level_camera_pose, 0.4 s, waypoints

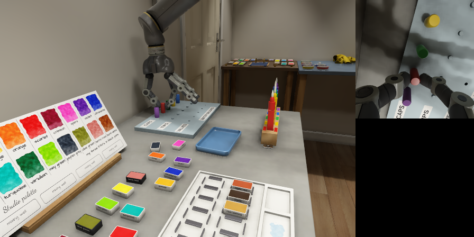R -66 248 864, 5 100 -1, 98 -5 -16, 12, tips 0 -19 176, 30 124 157, 0 17 178, -30 124 157. Base. Camera 302, -1 34 94, 100 4 0
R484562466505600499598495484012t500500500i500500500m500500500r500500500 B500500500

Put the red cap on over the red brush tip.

R495550466505600498595495471000t500531483i500487510m500454470r500487510
